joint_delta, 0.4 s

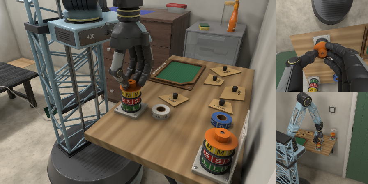R joints 42 18 27 140 -19 26 -91, 448 -123 117, -1 0 -100, -2 100 0, 25, tips 0 -23 175, 30 18 176, 0 25 178, -30 19 176. Torso joints 541. Camera 834 -524 400, -57 64 -51, 75 66 0

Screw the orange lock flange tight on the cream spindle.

R385488377501584492895485t500508497i500500500m500493498r500500500
